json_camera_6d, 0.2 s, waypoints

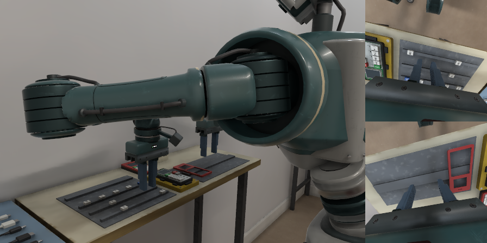R 95 107 1043, -3 99 17, -64 11 -76, 55. L -92 165 765, -2 98 18, -65 12 -75, 21. Base. Camera 341, 2 -98 -17
{"right": {"position": [0.095, 0.107, 1.043], "rotation": [0.767, 0.130, -0.629, -0.642, 0.113, -0.759], "gripper": 0.055}, "left": {"position": [-0.092, 0.165, 0.765], "rotation": [0.762, 0.130, -0.634, -0.647, 0.124, -0.752], "gripper": 0.021}, "base": [0.000, 0.000, 0.000]}

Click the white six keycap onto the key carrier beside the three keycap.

{"right": {"position": [0.095, 0.107, 1.043], "rotation": [0.767, 0.130, -0.629, -0.642, 0.114, -0.759], "gripper": 0.055}, "left": {"position": [-0.119, 0.174, 0.720], "rotation": [0.763, 0.126, -0.634, -0.646, 0.120, -0.754], "gripper": 0.021}, "base": [0.000, 0.000, 0.000]}
